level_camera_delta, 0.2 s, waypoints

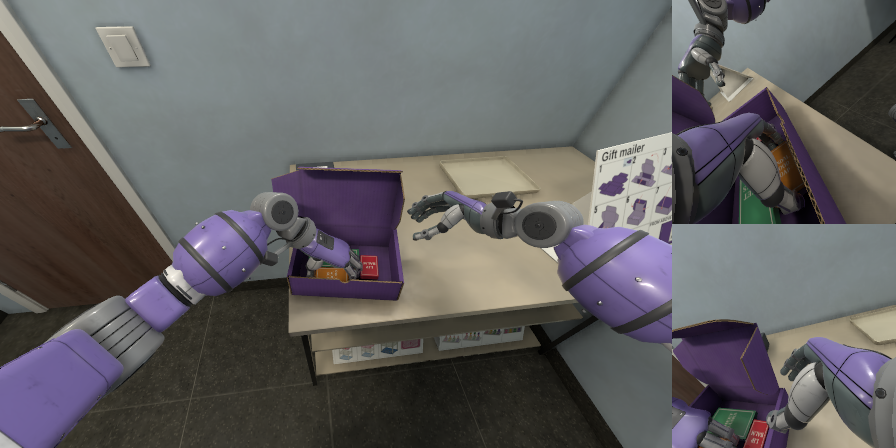R 173 401 394, -76 65 6, 9 3 100, 55, tips 15 12 124, 21 82 125, 4 82 125, -12 83 122. L -9 520 332, 0 100 1, -100 0 5, 71, tips 16 -4 124, 21 -90 125, 3 -90 124, -12 -89 121. Base. Camera 1358, 0 72 70, 100 0 0

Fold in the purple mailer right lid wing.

R499510473496501481501t500500500i500500500m500500500r499500499 L499503499500500500485t499478499i500511500m500505500r501504500 B500500500
